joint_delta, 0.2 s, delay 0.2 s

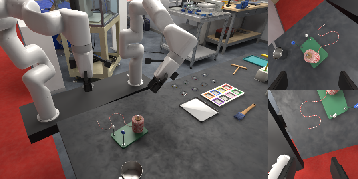R joints 36 -24 -7 122 -3 82 -38, 377 -166 1079, 0 0 -100, 92 -38 0, 65. L joints 16 3 -4 111 45 70 -137, 515 86 1034, -9 -66 -74, -77 52 -37, 89. Camera 1011 -389 1484, -66 49 -56, 59 81 1

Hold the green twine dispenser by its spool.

R425528559519526451894493 L453601480514684552499500
